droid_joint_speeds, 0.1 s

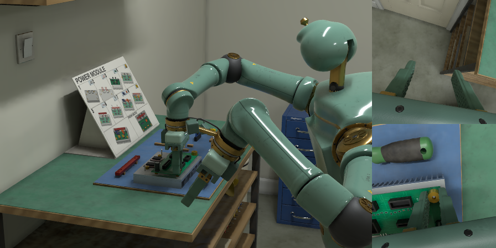R joints 125 28 -107 93 -105 96 -136, 566 -123 63, 0 0 -100, 19 98 0, 17. L joints 79 76 -31 126 -132 111 -4, 515 346 183, 53 -11 -84, -21 -98 0, 60. Torso joints 161. Camera 491 1568 702, 3 -96 -29, -100 -3 1

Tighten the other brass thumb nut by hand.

[-0.09, 0.00, 0.12, -0.04, -0.12, 0.11, 1.87, 0.92, -0.01, 0.00, 0.00, -0.01, 0.00, -0.01, 0.00, 0.46, 0.000]
